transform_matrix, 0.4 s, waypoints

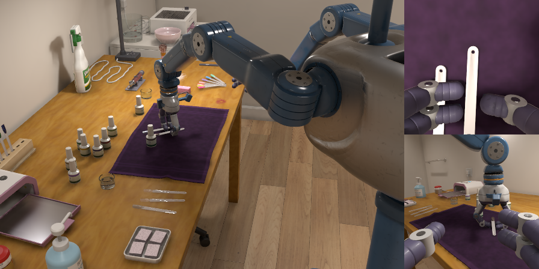R 620 -37 140, 0 100 0, 100 0 0, 55, tips 0 -37 145, 12 36 146, -12 35 146. L 685 216 4, 0 0 -100, -99 14 0, 15, tips 0 17 130, 12 -15 131, -12 -15 131. Camera -604 894 801, 74 -46 -49, -54 -84 -1
right matrix: -0.003 1.000 -0.002 0.620 0.001 0.002 1.000 -0.037 1.000 0.003 -0.001 0.140; gripper: 0.055; thumb: 0.000 -0.037 0.145; index: 0.012 0.036 0.146; middle: -0.012 0.035 0.146
left matrix: -0.136 -0.991 0.001 0.685 -0.991 0.136 0.001 0.216 -0.001 -0.001 -1.000 0.004; gripper: 0.015; thumb: 0.000 0.017 0.130; index: 0.012 -0.015 0.131; middle: -0.012 -0.015 0.131

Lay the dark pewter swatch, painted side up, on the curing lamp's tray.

right matrix: -0.003 1.000 0.000 0.620 0.003 0.000 1.000 -0.036 1.000 0.003 -0.003 0.140; gripper: 0.056; index: 0.012 0.036 0.147
left matrix: -0.136 -0.991 -0.001 0.685 -0.991 0.136 0.001 0.216 -0.001 0.001 -1.000 0.004; gripper: 0.000; thumb: 0.000 0.009 0.130; index: 0.012 -0.005 0.131; middle: -0.012 -0.007 0.131
